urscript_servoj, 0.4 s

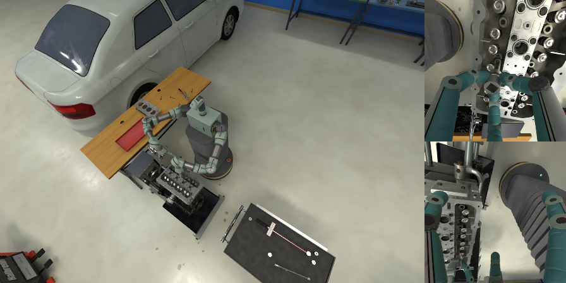R joints 97 35 -87 102 144 -116 -59, 465 -143 1025, -12 8 -99, -96 25 14, 142, tips 0 -82 146, 71 41 147, -71 41 147. L joints 83 22 -72 95 127 -131 -24, 528 77 984, 9 -1 -100, 78 62 6, 16, tips 0 15 144, 16 -9 145, -12 -9 144. Torso joints 361. Base. Camera 748 730 2515, -36 -34 -87, -57 82 -9
servoj([1.7008, 0.6185, -1.5151, 1.7718, 2.5174, -2.0213, -1.0311]) # right
rq_move(0) # right
set_thumb([0.000, -0.082, 0.146]) # right
set_index([0.071, 0.041, 0.147]) # right
set_middle([-0.071, 0.041, 0.147]) # right
servoj([1.4418, 0.3756, -1.2552, 1.6567, 2.2108, -2.2792, -0.4227]) # left
rq_move(226) # left
set_thumb([0.000, 0.015, 0.144]) # left
set_index([0.016, -0.009, 0.145]) # left
set_middle([-0.012, -0.009, 0.144]) # left
set_torso([0.361])
set_base([0.000, 0.000, 0.0000])

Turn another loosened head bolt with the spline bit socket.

servoj([1.7040, 0.6178, -1.5157, 1.7696, 2.5212, -2.0231, -1.0312]) # right
set_index([0.070, 0.040, 0.147]) # right
servoj([1.4501, 0.3873, -1.2663, 1.6513, 2.2015, -2.2455, -0.3004]) # left
rq_move(254) # left
set_thumb([0.003, -0.001, 0.135]) # left
set_index([-0.019, 0.008, 0.118]) # left
set_middle([0.015, -0.001, 0.127]) # left
set_torso([0.360])
